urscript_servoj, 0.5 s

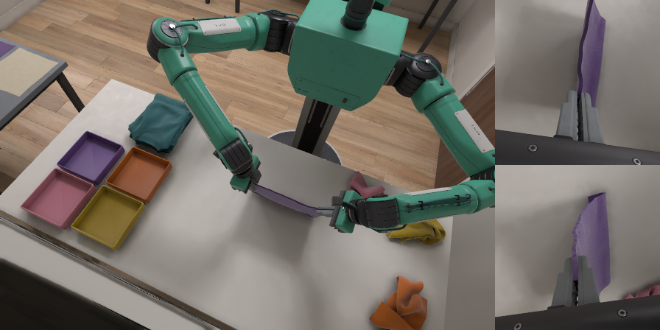R joints 111 33 -120 102 -61 61 -34, 558 -110 171, -13 24 -96, -99 1 14, 3. L joints 80 47 -79 103 110 -71 -36, 560 122 199, -11 -56 -82, -99 1 13, 3. Torso joints 609. Base. Camera 972 13 1049, -47 -17 -86, -40 92 4
servoj([1.9335, 0.5814, -2.1013, 1.7727, -1.0576, 1.0654, -0.5920]) # right
rq_move(248) # right
servoj([1.3928, 0.8237, -1.3800, 1.8013, 1.9205, -1.2367, -0.6341]) # left
rq_move(248) # left
set_torso([0.609])
set_base([0.000, 0.000, 0.0000])

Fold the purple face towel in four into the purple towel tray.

servoj([1.8077, 0.5054, -2.0833, 1.5383, -0.9990, 1.1285, -0.7294]) # right
rq_move(247) # right
servoj([1.3605, 0.7180, -1.4154, 1.5594, 1.9708, -1.2755, -0.7713]) # left
rq_move(247) # left
set_torso([0.608])
set_base([0.000, 0.000, 0.0001])
